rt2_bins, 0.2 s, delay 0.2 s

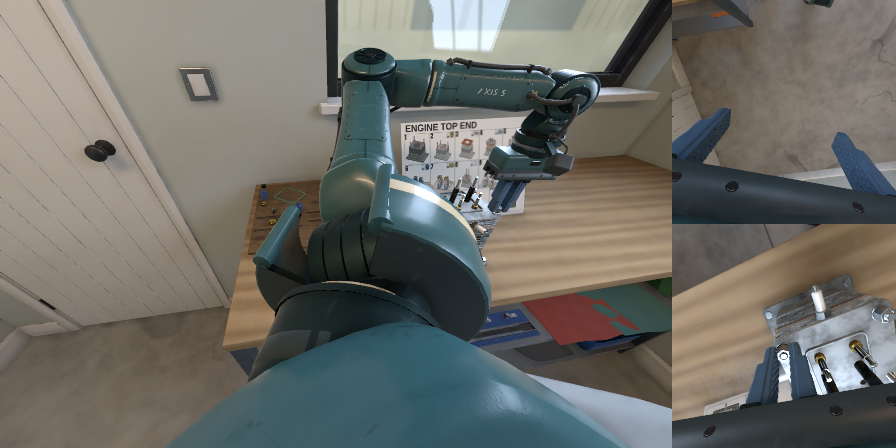R -208 -544 177, 0 -1 -100, 98 22 0, 13. L 488 53 224, 0 0 -100, 0 100 0, 110. Base. Head -77 40. Camera 47 -83 455, 17 -75 -64, -98 -22 0

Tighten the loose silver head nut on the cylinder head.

0 128 128 128 128 128 44 233 128 128 128 128 128 128 0 128 128 128 128 128
